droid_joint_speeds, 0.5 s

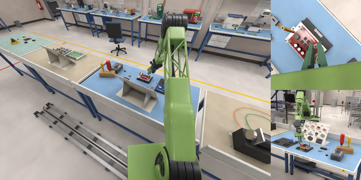R joints 7 55 98 78 16 71, 997 -50 67, 42 22 -88, 46 -89 0, 10. Torso joints 816. Base. Camera 19 189 852, 67 -5 -74, -8 -100 0

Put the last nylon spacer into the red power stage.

[-0.01, 0.02, 0.00, 0.04, -0.02, -0.04, 1.00, 0.000, 0.000, 0.000, 0.000]
